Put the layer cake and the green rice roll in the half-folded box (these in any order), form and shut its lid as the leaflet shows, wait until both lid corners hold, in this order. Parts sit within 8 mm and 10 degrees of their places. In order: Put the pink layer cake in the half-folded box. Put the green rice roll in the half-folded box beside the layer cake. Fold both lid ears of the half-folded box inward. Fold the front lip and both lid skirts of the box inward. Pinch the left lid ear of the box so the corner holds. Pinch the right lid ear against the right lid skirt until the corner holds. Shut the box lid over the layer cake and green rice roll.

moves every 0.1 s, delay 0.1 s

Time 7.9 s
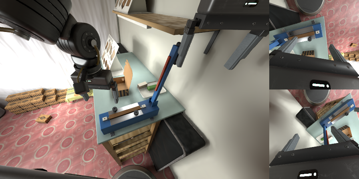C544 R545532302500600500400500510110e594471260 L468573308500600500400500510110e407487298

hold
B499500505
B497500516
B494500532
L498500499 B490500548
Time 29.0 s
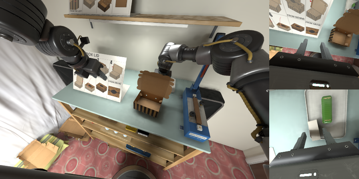C544 R551619391508595532597500476057e576531318 L460568340518586547594500465045e389495296

R500517502499499500500
R500505500
hold
R500500500500500500474
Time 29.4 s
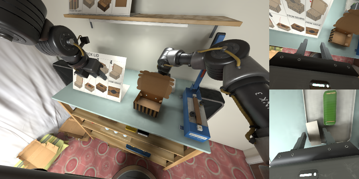C544 R551625391507595530597500478057e575537320 L460568340518586547594500465045e389495296

hold
hold
hold
hold
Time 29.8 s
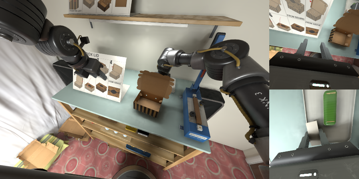C544 R551625391507595530598500478032e575537320 L460568340518586547594500465045e389495295

hold
R500482498501502501500
R501463495502505501500
R502445490505510503500
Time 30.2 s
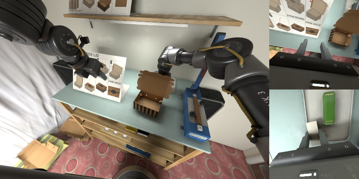C544 R551620391507595531597501476031e575536319 L460568340518586547594500465045e389495295

R502437484508514505500
R503434481511516507500e531456478
R503435479512517509500e530458476
R500437476512517510500
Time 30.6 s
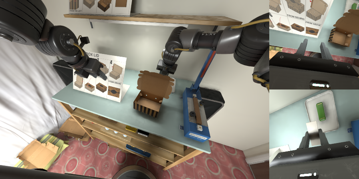C544 R552599386507592539591510461031e585519313 L460568340518586547594500465045e389495296

R496439472511517509500
R489444466510515508500e510462473
R481452461509511506500e497458471
R470467455506506502500e480456472
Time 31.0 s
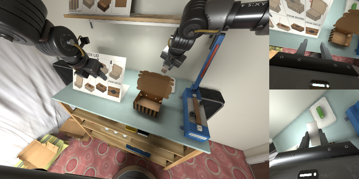C544 R549572372506584554576531443031e593504302 L460569340518586547594500465045e389495296

R462484451503502498500e466462478
R456505453498497494500e456476491
R454524458492493491500e448488499
R458541468487491490500e446500507
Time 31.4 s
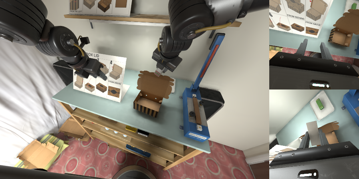C544 R534568354510582556577529444031e583490294 L460569341518586547594500465045e389495296

R463553477484490491500e451514516
R471560486482489493500
R478561492482490495500
R487553497486493497500
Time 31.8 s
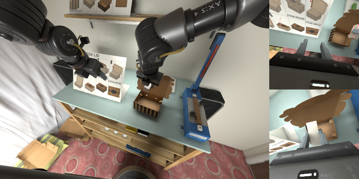C544 R520589345513592538587507452031e563494300 L460568340518586547594500465045e389495296

R493541500491496499500
R496522500496498500500
R498507499499499500500
hold
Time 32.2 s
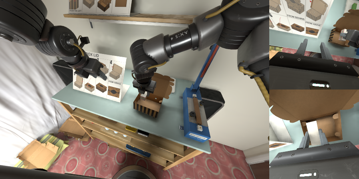C544 R517603345514595528590500456031e558506307 L460569340518586547594500465045e389495295

R501499499
hold
R500508500
R500522500
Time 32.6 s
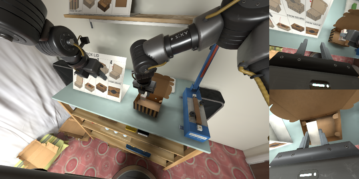C544 R517603345513595528590500456031e558506308 L460568340518586547594500465045e389495296

R500536499
R500543499
R500540500
R500531500
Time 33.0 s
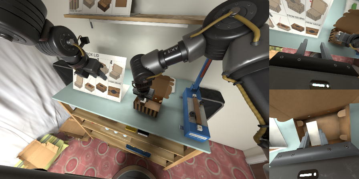C544 R517618345514595528590500456031e556515312 L460568340518586547594500465045e389495296

R500519499500500500519
R500508499
R500502499
hold
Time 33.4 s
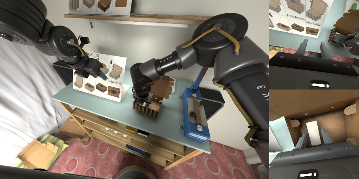C544 R517625345514595528590500456050e555522315 L460568340518586547594500465045e389495296

hold
hold
R500483500
R500466500
R501449501501499500500
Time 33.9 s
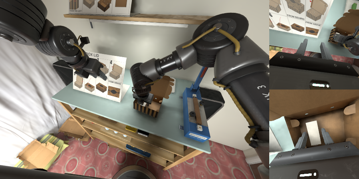C544 R517623345514595528590500456050e555521314 L460569340518586547594500465045e389495295

R502442502502498500500e509459480
R507440509503497500500
R512444516504496501500
R519445521506498500500
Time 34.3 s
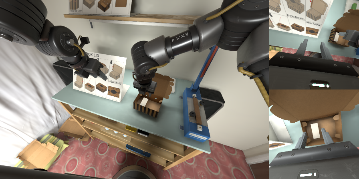C544 R518601346513594531591501459050e560505308 L460568340518586547594500465045e389495296

R524445522508501497506
R528449523509505495500e504473479
R529459525509506494500
R533475530508505494500
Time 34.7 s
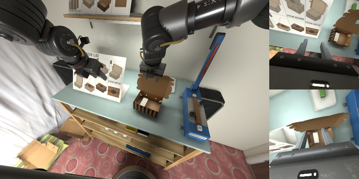C544 R527579355516590540591503458054e566494299 L460569340518586547594500465045e389495296

R537493536506503496500
R539513541503501498500
R540526543501499499500
R537534540499497499500
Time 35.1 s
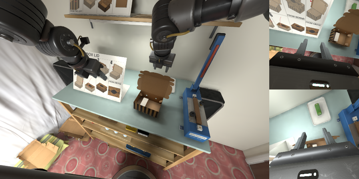C544 R542574369523586546589501454056e570495300 L460569340518586547594500465045e389495296

R534537538498496500500e520536523
R532541537498496501500e519541523
R531544537498496501500e519547523
R530545536498496501500e514547521
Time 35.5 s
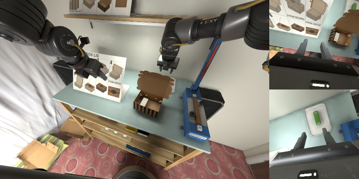C544 R556589385521587545591500458056e578508309 L460569340518586547594500465045e389495296

R527544533497496501500e511549518
R521539525498496501500
R513531517499497501500
R506517509
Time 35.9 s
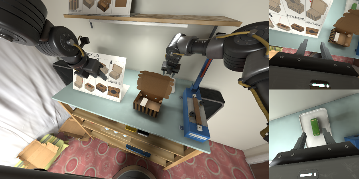C544 R567606398517589542593499463056e581527316 L460569340518586547594500465045e389495295

R501506503
hold
hold
hold
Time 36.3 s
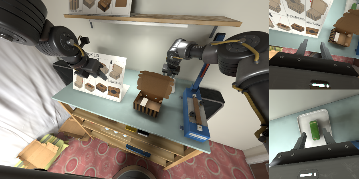C544 R569611401516589542593500464056e582531318 L460569340518586547594500465045e389495296

R500516502
R501532505500501500500
R502538506e497533507
R502532506
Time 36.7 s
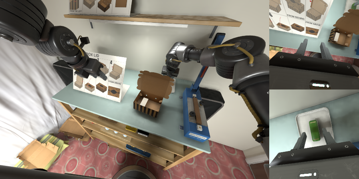C544 R569617402516589542593500464056e581536319 L460568340518586547594500465045e389495296

R502519503
R501507501
hold
R499499499500500500477
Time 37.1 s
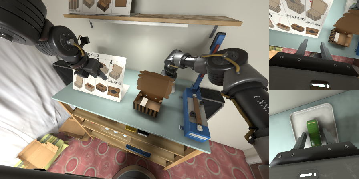C544 R569626403517589542593500463056e580543320 L460568340518586547594500465045e389495295

hold
hold
hold
hold
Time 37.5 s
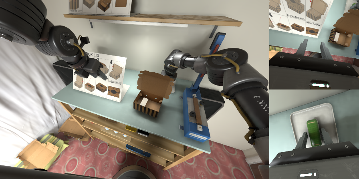C544 R569626403517589542593500463041e580543320 L460568340518586547594500465045e389495295

hold
hold
hold
R501484496501501500500
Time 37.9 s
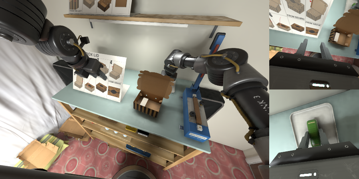C544 R569625403517589542593500464034e580543320 L460568340518586547594500465045e389495296

R502468490501502501500
R504455479502504502500
R506452467503505503500
R508452458505507503500
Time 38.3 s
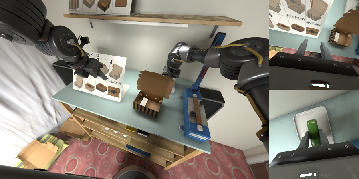C544 R570613397517588543592502460034e586535317 L460568340518586547594500465045e389495295

R510454454505508504500
R509459452504507505500e538466471
R507461450503507505500e533467470
R503464447502507505500e527467469
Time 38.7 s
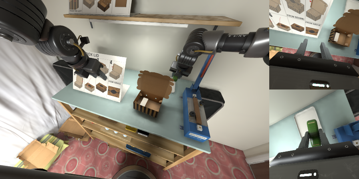C544 R574594379516586548587511452034e603520307 L460568340518586547593500465045e389495296

R499467444502507506500e521465467
R493474441500506507500e514464467
R486482439498505507500e505464469
R476491440496503506500e497471478
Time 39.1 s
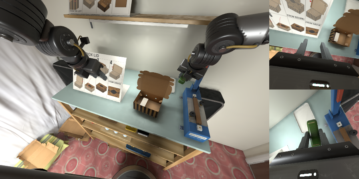C544 R572582356513586550581520445034e612506294 L460569340518586547593500465045e389495296

R468500444494501505500e488480490
R459510455494499502500e474486505
R452518466494497499500e458491518
R447525482494494495500e441498529
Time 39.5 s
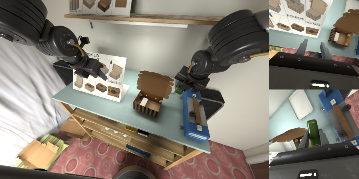C544 R559583336509589545580521443034e607496289 L460568340518586547594500465045e389495296

R445529497495492492500e430505533
R448532509497491490500
R454533515498491489500
R467531515499493491500
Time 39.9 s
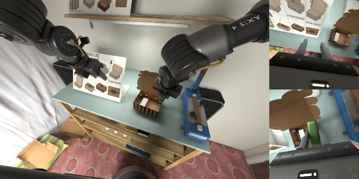C544 R538595335515590541587507451034e581498301 L460569340518586547594500465045e389495296

R479527511499495494500
R491515506500498497500
hold
hold
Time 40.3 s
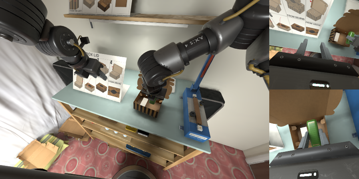C544 R530604339520589540590500456034e564506308 L460569340518586547594500465045e389495295

hold
R500500499
hold
R500508500
R500523500
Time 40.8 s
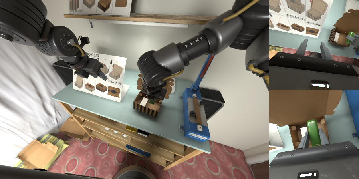C544 R530604339520589541590500456034e564506308 L460569340518586547594500465045e389495296

R500536500
R500543501e490531515
R501540501e490528512
R500531500
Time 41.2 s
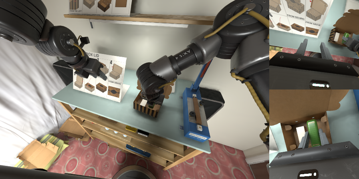C544 R530617339520589541590500456034e561516313 L460568340518586547594500465045e389495296

R500519499500499500517
hold
hold
hold
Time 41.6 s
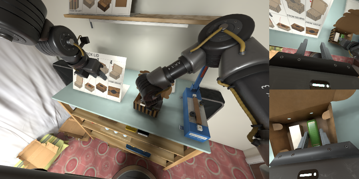C544 R530626339520589541590500457045e559522316 L460568340518586547594500465045e389495296

R500500500
hold
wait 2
R500485499
R500469500500500501500
